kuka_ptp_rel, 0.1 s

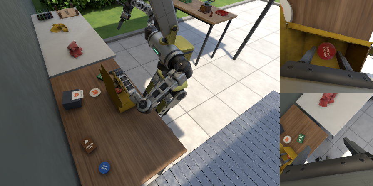R joints 86 122 -40 134 -74 98 41, 228 -443 336, 45 -21 -87, -42 -91 0, 110. L joints 60 16 -76 100 -118 88 -1, 386 -36 29, 4 -21 -98, -98 -18 0, 68. Torso joints 384. Base. Camera 511 691 853, -25 -59 -77, -93 37 2

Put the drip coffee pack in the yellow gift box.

L: PTP_REL {A1 1.75, A2 -0.04, A3 1.43, A4 1.75, A5 2.00, A6 2.32, A7 1.41}
